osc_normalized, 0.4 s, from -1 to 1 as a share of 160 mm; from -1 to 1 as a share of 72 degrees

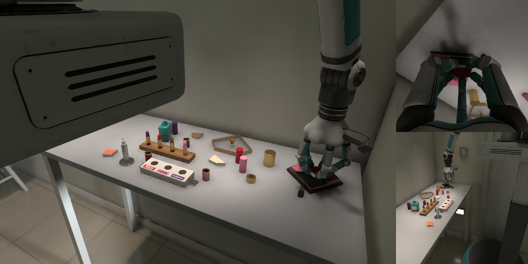R 604 -168 63, 0 0 -100, -16 99 0, 33, tips 0 -26 146, 23 -8 146, 15 21 146, -13 18 145, -24 -8 146. Base. Camera -13 -269 454, 68 57 -46, 63 -77 -1

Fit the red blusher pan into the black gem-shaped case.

[-0.001, 0.003, -0.180, 0.000, 0.001, 0.009, 0.63, 0.000, 0.000, 0.000, 0.000, 0.000, 0.000, 0.000, 0.000, 0.000, 0.000, 0.000, 0.000, 0.000, 0.000, 0.000, 0.000, 0.000, 0.000]
